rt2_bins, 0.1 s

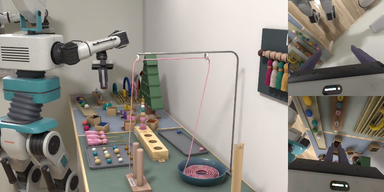R 403 -239 115, -42 -27 -87, 58 -82 -2, 17. L 420 180 289, 0 0 -100, 0 100 0, 128. Base. Camera -1427 -1182 548, 91 34 -23, 35 -94 0

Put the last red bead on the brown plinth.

0 132 134 121 124 131 127 233 128 128 128 128 128 128 0 128 128 128
